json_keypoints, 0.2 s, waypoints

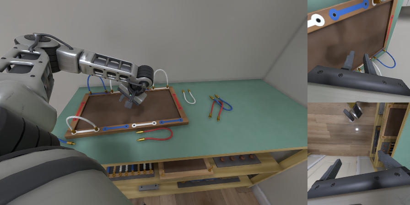R 300 -290 1054, 0 0 -100, 56 83 0, 110. L 369 405 935, -7 59 -80, -20 78 59, 29. Base. Head 35 41. Camera 109 49 1299, 61 44 -66, 58 -81 0
{"right": {"points": [300.2, -289.7, 1174.0, 263.4, -343.4, 1054.0, 336.9, -236.2, 1053.9]}, "left": {"points": [376.4, 334.2, 1031.1, 363.6, 424.3, 949.3, 373.4, 386.5, 920.5]}, "base": [0.0, 0.0, 0.000], "head": [0.619, 0.722]}

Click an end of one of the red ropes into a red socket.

{"right": {"points": [300.1, -289.8, 1174.0, 263.3, -343.4, 1054.1, 336.8, -236.1, 1054.0]}, "left": {"points": [379.0, 309.5, 1029.2, 362.1, 397.7, 946.1, 364.4, 358.3, 917.9]}}
